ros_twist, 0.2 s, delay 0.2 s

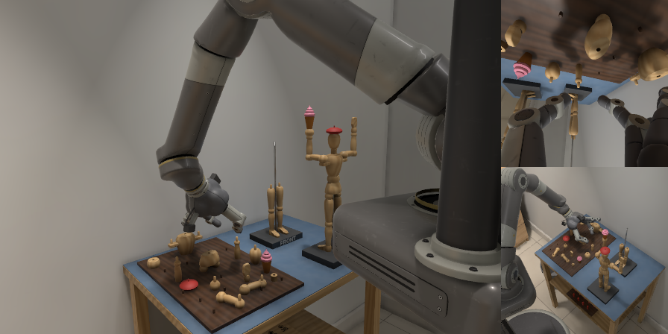R 587 209 122, 42 -51 -75, 80 60 4, 48, tips 0 -37 176, 30 125 157, 0 35 178, -30 123 159. Camera -278 472 454, 91 -36 -19, -37 -93 -3

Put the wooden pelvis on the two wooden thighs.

twist: {linear: {x: -0.028, y: 0.087, z: -0.088}, angular: {x: -0.05, y: 0.00, z: 0.03}}
gripper: {position: 0.048}
thumb: {thumb_x: 0.000, thumb_y: 0.000, thumb_z: 0.000}
index: {index_x: 0.000, index_y: 0.000, index_z: 0.000}
middle: {middle_x: 0.000, middle_y: 0.000, middle_z: 0.000}
ring: {ring_x: 0.000, ring_y: 0.000, ring_z: 0.000}
